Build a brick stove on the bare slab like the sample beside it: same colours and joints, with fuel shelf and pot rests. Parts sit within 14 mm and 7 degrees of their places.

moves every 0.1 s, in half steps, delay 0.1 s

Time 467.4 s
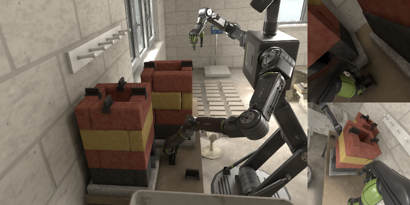C526 R563584625501600500431501428044t515506625i515587625m506544574r490540566l479539559e636573673 L508687487500600500600500490010t515465625i524441626m507439625r490459566l479461559e581613431

Lt502484494i499506497m499508497l501500497
L501496499
L501480499t501485495i499507498m500507497r500500497l501499497
L500462500t501486495
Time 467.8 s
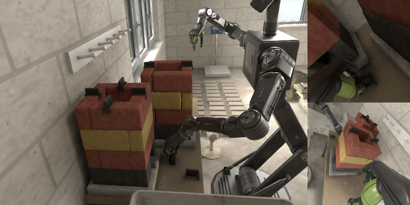C526 R563584625501600500431501428044t515506625i515587625m506544574r490540566l479539559e636573673 L508688487500600500600500490007t515463624i524441625m506441625r490460563l479461557e581613430

L500450500r500500497l500500498
L501448499r500500497l500500498
L501466499
Lr500499497l500499498
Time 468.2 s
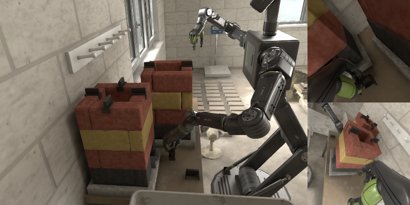C526 R563584625501600500431501428044t515506625i515587625m506544574r490540566l479539559e636573673 L508679487500600500600500490007t515463624i524441625m507441625r491460560l479460554e581610428

hold
hold
L501476501m499508497r499499499l500499499
L501452501
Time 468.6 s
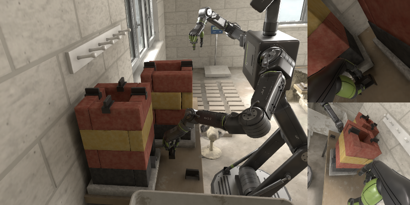C526 R563584625501600500431501428044t515506625i515587625m506544574r490540566l479539559e636573673 L508677487500600500600500490007t515463624i524441625m507441625r491459557l479459552e581609428

L500426500
L501408499r500499499
L500396497e494456483
L499392499500502500500e491454486
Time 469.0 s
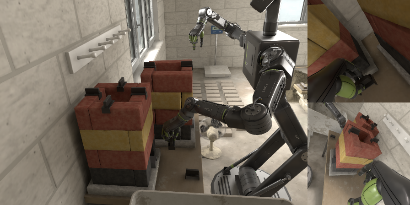C526 R563584625501600500431501428044t515506625i515587625m506544574r490540566l479539559e636573673 L508661487499600500600501490007t515464624i524441625m506441625r490458556l478458551e581604425

L500392500e493462490
L500392500e493466493
L501394501e487466499
L501392501500502500500e485466502
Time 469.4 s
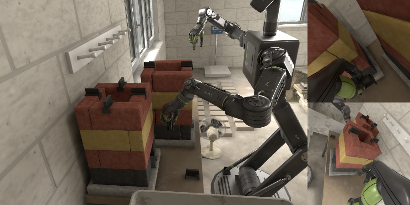C526 R563584625501600500431501428044t515506625i515587625m506544574r490540566l479539559e636573673 L508637487499600500599501489007t515464624i524441625m506441625r490457556l478458551e579595423

L502394504e482468505
L502394507e478468509
L500392511e471470517
L499392516e465468522
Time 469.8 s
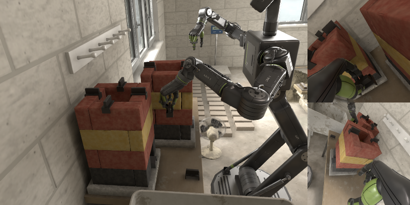C526 R563584625501600500431501428044t515506625i515587625m506544574r490540566l479539559e636573673 L508615488499600500599501488007t515464624i524441625m506441625r490457556l478458551e575587424

L499394521501502499500e463464525
L500396527
L501400537500502500500
L500402544
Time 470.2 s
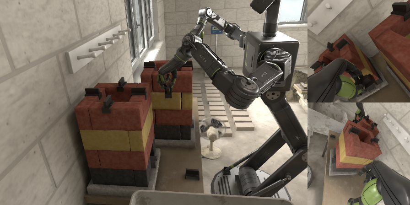C526 R563584625501600500431501428044t515506625i515587625m506544574r490540566l479539559e635574673 L508592494500600500599500487007t515464624i524441625m506441625r490457556l478458551e567580429

L500410552
L499416562
L498434575500502500500e461442568
L500456585e470444565
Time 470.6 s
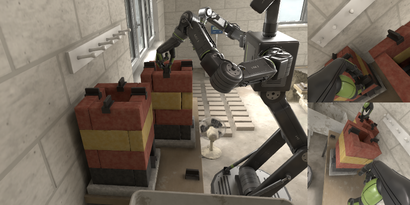C526 R563584625501600500431501428044t515506625i515587625m506544574r490540566l479539559e635574673 L507574506500600500599500487007t515464624i524441625m506441625r490457556l478458551e557570443

L500486588e474468560
L500516582t500487495i498508497m500508496
L499528559
L500528530
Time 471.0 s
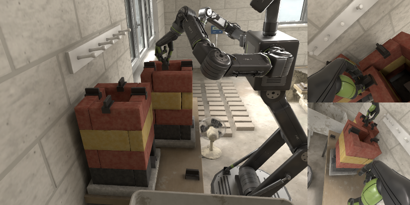C526 R563585626501600500431501428044t515506625i515587625m506544574r490540566l479539559e636573673 L507573525500600500599500486007t515464624i524442625m506442625r490457556l478458551e551562456

L503516508
L504504498501500501500
L503496497
hold
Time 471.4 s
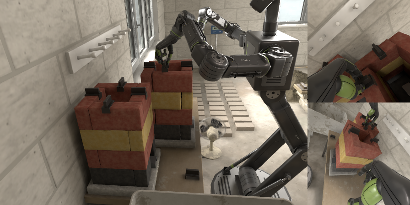C526 R563584625501600500431501428044t515506625i515587625m506544574r490540566l479539559e636573673 L507577528499600500599501486007t515464624i523442625m507442625r490457556l478458551e550564459

hold
L503500497
L504504496
L507506496500498500500
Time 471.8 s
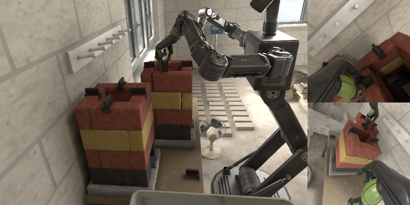C526 R563584626501600500431501428044t515506625i515587625m506544574r490540566l479539559e636573673 L507577528499600500599501486007t515464624i523442625m507442625r490457556l478458551e550564459

L507506496
L506506497500498500500
L506506497
L504506498
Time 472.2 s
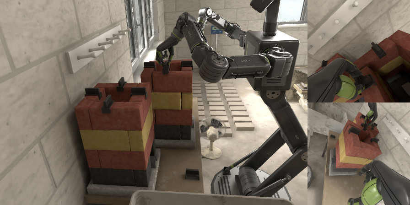C526 R563584625501600500431501428044t515506625i515587625m506544574r490540566l479539559e636573673 L507579528499600500599501487007t515464624i523442625m507442625r490457556l478458551e550566458

L503506497
L501508496
L501508496
L503508497
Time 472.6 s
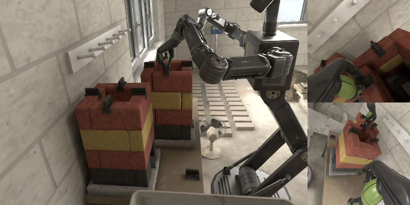C526 R563584625501600500431501428044t515506625i515587625m506544574r490540566l479539559e636573673 L508581528499600500599501487007t515464624i523442625m507442625r490457556l478458551e550567458

L503508497
L503508497
L503506497
L503506497
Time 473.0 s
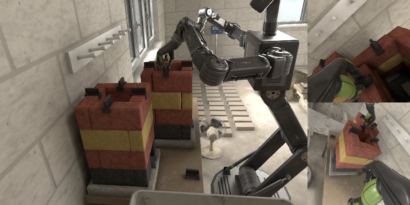C526 R563584625501600500431501428044t515506625i515587625m506544574r490540566l479539559e636573673 L508584528499600500599501487007t515464624i523442625m507442625r490457556l478458551e550568457

L501508499i499506498
L501508499
L503496497
hold
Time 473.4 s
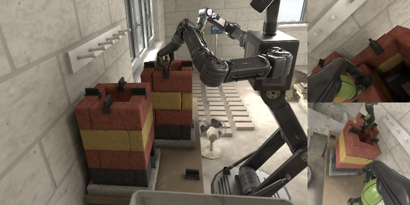C526 R563584625501600500431501428044t515506625i515587625m506544574r490540566l479539559e636573673 L508585528499600500599501487007t515464624i523442625m507442625r490457556l478458551e550569457

hold
hold
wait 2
L503498497t500487496m499507497
Lt500494499i500502500m500503499
